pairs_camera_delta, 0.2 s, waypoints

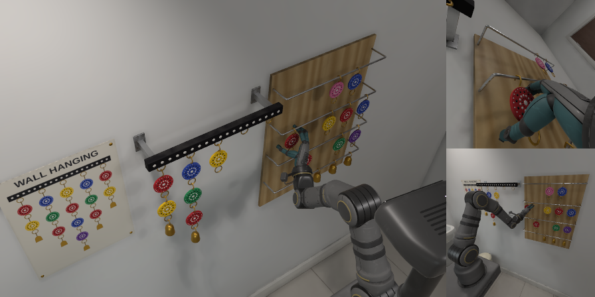R 214 -36 1487, -55 -58 60, 64 -75 -14, 72, tips 12 -3 104, 18 82 105, 3 81 105. Base. Camera 2167, 1 -72 -69

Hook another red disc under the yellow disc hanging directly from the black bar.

grip=-20 thumb thumb_x=+0 thumb_y=+12 thumb_z=+0 index index_x=+0 index_y=-12 index_z=+0 middle middle_x=+0 middle_y=-11 middle_z=+0 | base forward=+0 left=+0 turn_left=+0.0
